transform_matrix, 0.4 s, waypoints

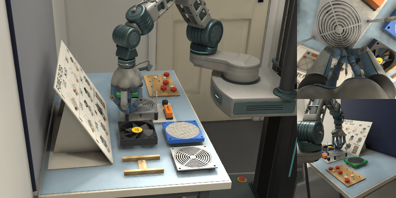R 523 179 60, 0 0 -100, 23 97 0, 9, tips 0 -14 157, 15 0 157, 0 13 157, -13 0 157. Base. Camera 564 1417 696, -8 -90 -44, -100 9 1
matrix: -0.974 0.228 0.002 0.523 0.228 0.974 0.000 0.179 -0.002 0.000 -1.000 0.060; gripper: 0.009; thumb: 0.000 -0.014 0.157; index: 0.015 0.000 0.157; middle: 0.000 0.013 0.157; ring: -0.013 0.000 0.157
base: 0.000 0.000 0.000

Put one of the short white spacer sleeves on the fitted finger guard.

matrix: -0.974 0.228 0.003 0.523 0.228 0.974 0.001 0.179 -0.003 0.002 -1.000 0.060; gripper: 0.020; thumb: 0.000 -0.021 0.157; index: 0.021 0.000 0.157; middle: 0.000 0.021 0.157; ring: -0.020 0.000 0.157
